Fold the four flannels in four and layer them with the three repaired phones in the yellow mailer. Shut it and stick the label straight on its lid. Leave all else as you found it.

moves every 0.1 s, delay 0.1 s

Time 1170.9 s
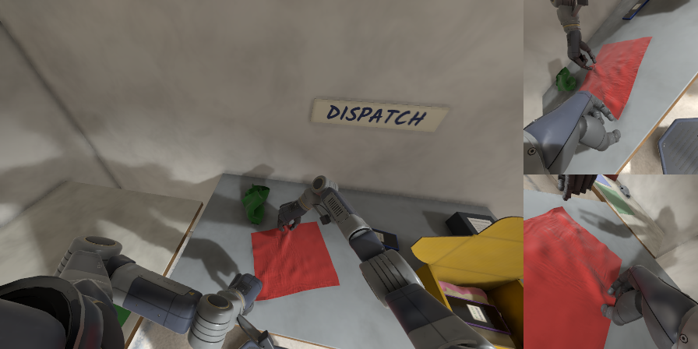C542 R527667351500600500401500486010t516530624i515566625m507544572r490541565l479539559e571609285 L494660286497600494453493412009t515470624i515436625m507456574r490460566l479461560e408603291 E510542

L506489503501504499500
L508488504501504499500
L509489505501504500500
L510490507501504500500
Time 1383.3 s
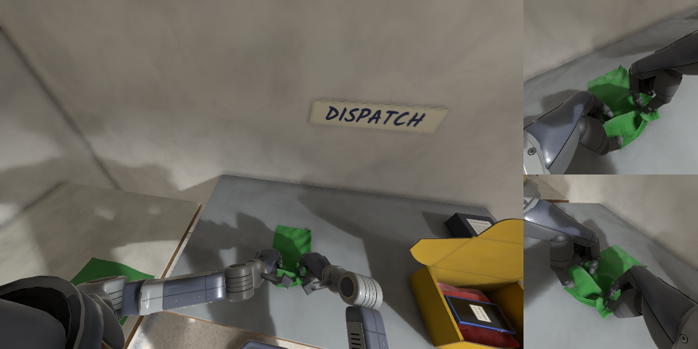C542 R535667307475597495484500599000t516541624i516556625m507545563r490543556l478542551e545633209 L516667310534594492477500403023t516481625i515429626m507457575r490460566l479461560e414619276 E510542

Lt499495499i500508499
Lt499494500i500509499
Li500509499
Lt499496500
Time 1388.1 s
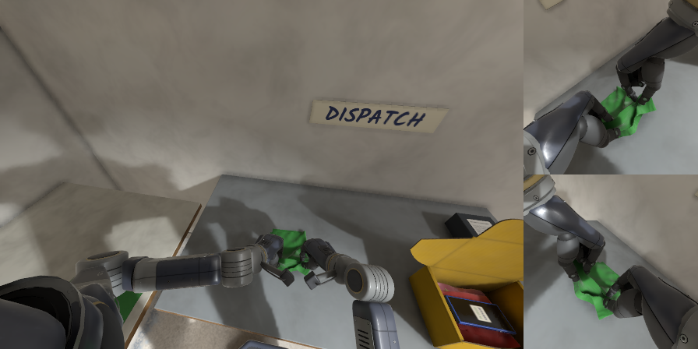C542 R535649312479598506479490597000t516541624i516556625m507545563r490543556l478542551e549634214 L515650314523597501459510410000t517467625i517451625m507456565r490458559l479459553e413611287 E510542

R497474506505500498500 L498476507506503501500e498488512
R497472506505500498500 L497475507506503501500e497486512
R497471506505499498500 L497475506506504501500e497486510
R497471505506499498500 L497474505506504501500e497487509
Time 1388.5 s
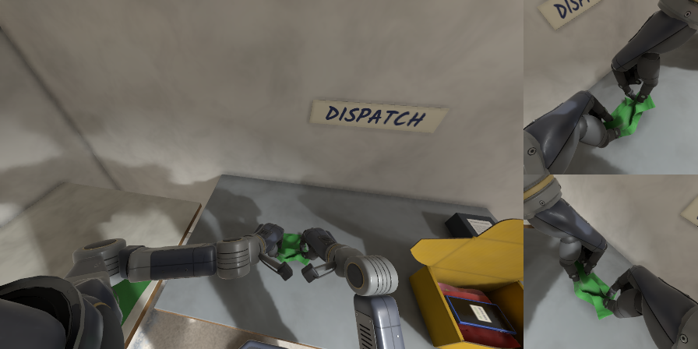C542 R534638315482598512479484596000t516541624i516556625m507545563r490543556l478542551e554636220 L514640318521597508454517413000t517467625i517451625m507456565r490458559l479459553e412606291 E510542

R496471504506499498500 L497474504506503502500e498487510
R496471504506499498500 L497474503507503501500e498487509
R496472504506499497500 L497474503507503501500
R495472503506498497500 L495474504507502501500
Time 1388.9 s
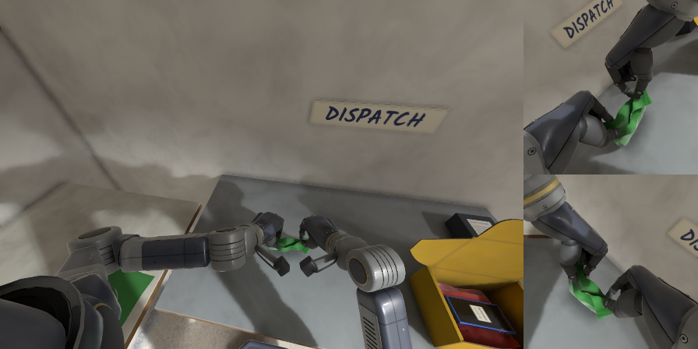C542 R532624318485596522477475594000t516541624i516556625m507545563r490543556l478542551e560636232 L512627321520596517449525418000t517467625i517451625m507456565r490458559l479459553e411599296 E510542

R495471503507498497500 L496473503508502501500
R495471502507498497500 L496473502508502501500
R496471501507498497500 L496473501507502501500e498485508
R496471500506498497500 L496473500507501501500e499484509
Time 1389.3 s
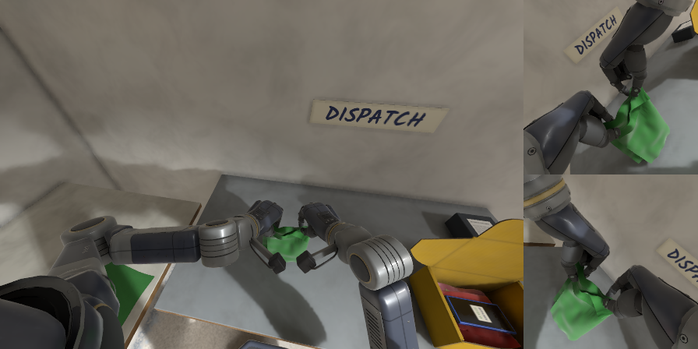C542 R530613320489595530473468591000t516542624i516556625m507545563r490543556l478542551e564635240 L511617323519595526446533422000t517467625i517451625m507456566r490458559l479459553e410596298 E510542

R497471499506498497500 L497472499507501501500
R497471499506498497500 L498472499506502501500
R498471499505499497500 L499473498506502501500
R498474498504499498500 L499475498506501501500
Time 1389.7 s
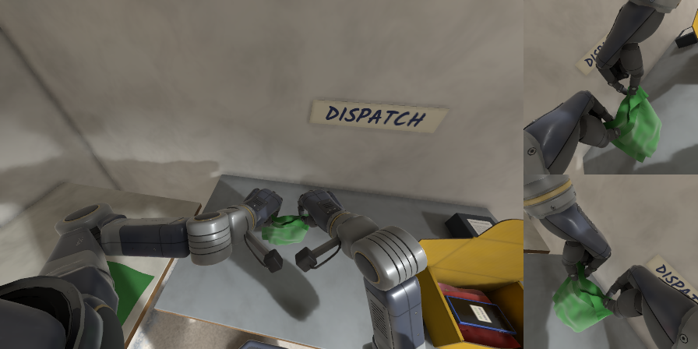C542 R528600320492592539469461587000t516542624i516556625m507545563r490543556l478542551e568631254 L509605323519592535444539427000t517467625i517451625m507456566r490458559l479459553e410589302 E510542

R499477498504499498500e508486526 L499477498505500500500e503485508
R499482498504499499500e506488519 L499482498503500500500
R500488498503500499500 L500488499502501500500
R500494499 L500493499
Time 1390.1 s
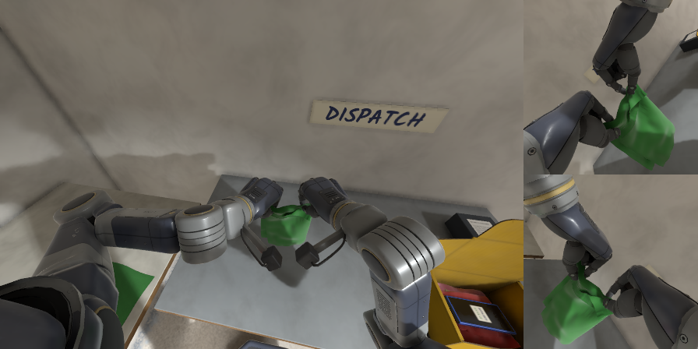C543 R528590320494589545466456583000t516542624i516556625m507545563r490543556l478542551e571625266 L508594323518589541443544431000t517467625i517451625m507456566r490458559l479459553e412583306 E510542

L500497499501500500500
hold
hold
hold
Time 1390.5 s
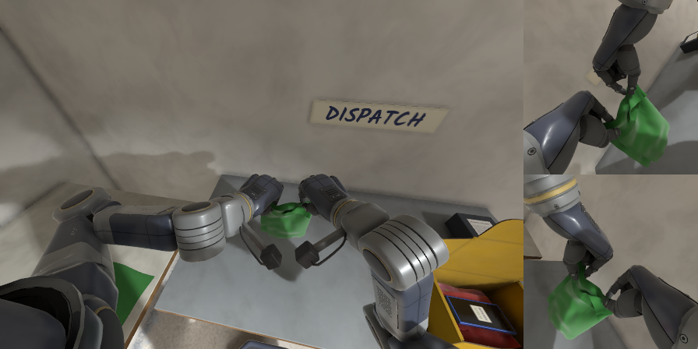C543 R528589320495589545466456583000t516542624i516556625m507545563r490543556l478542551e571624267 L509593323519589542442545432000t517467625i517451625m507456566r490458559l479459553e412582306 E510542

hold
hold
hold
hold
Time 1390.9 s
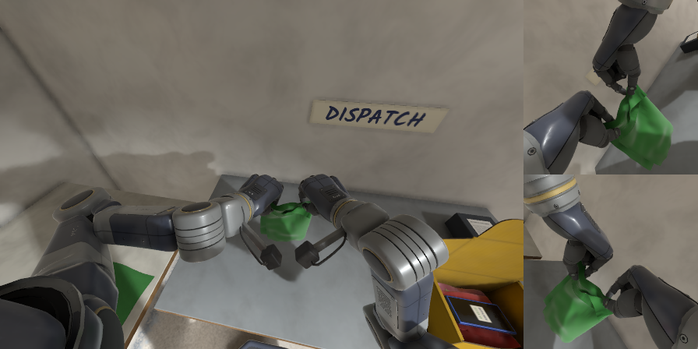C543 R528589320495589545466456583000t516542624i516556625m507545563r490543556l478542551e571624267 L509593323519589542442545432000t517467625i517451625m507456566r490458559l479459553e412582306 E510542

hold
hold
hold
hold
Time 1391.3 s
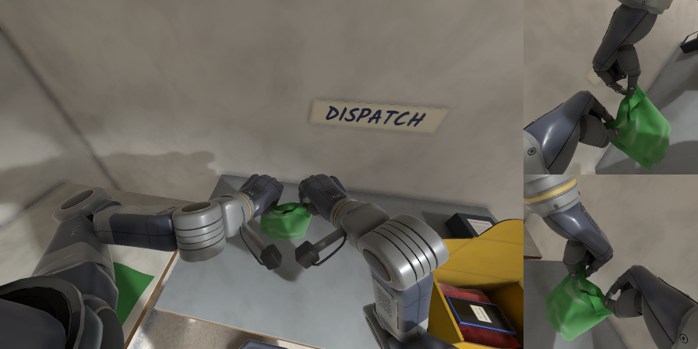C543 R528589320495589545466456583000t516542624i516556625m507545563r490543556l478542551e571624267 L509593323519589542442545432000t517467625i517451625m507456566r490458559l479459553e412582306 E510542

hold
B499499500
B498494500
B496487500
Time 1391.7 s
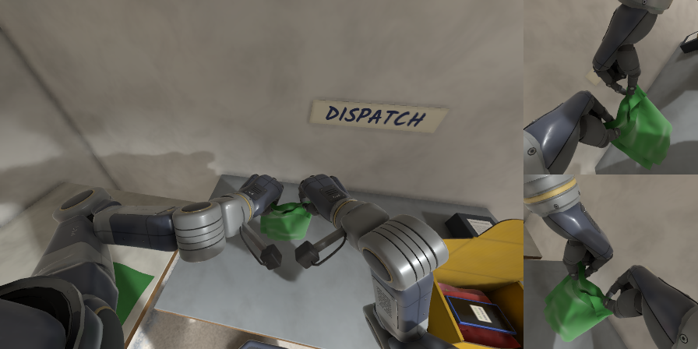C543 R528589320495589545466456583000t516542624i516556625m507545563r490543556l478542551e571624267 L509593323519589542442545432000t517467625i517451625m507456566r490458559l479459553e412582306 E510542

B493480500
L504499497 B490474500
B487467500
B485461500
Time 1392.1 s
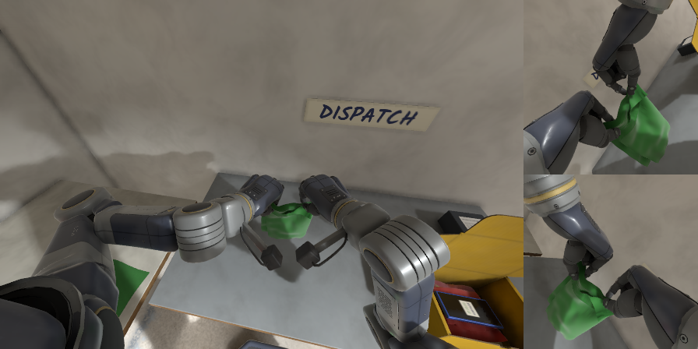C543 R528589320495589545466456583000t516542624i516556625m507545563r490543556l478542551e572624266 L509593323519589542442545432000t517467625i517451625m507456566r490458559l479459553e413582306 E510542

R501499498 B483456500
B482451500
B480447499
B478443499
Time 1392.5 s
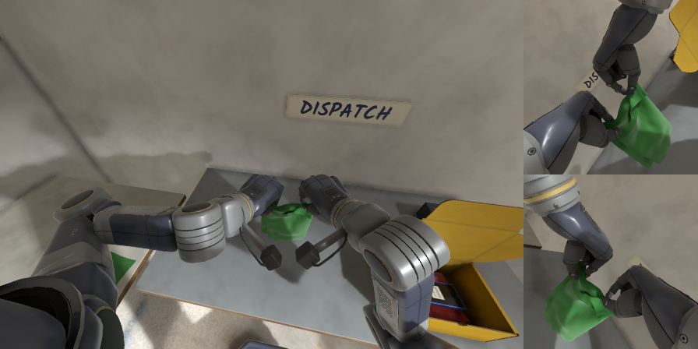C543 R528589320495589545466456583000t516542624i516556625m507545563r490543556l478542551e572624267 L509593323519589542442545432000t517467625i517451625m507456566r490458559l479459553e413582306 E510542

B477439500
B476437500
B475435500
B475434500
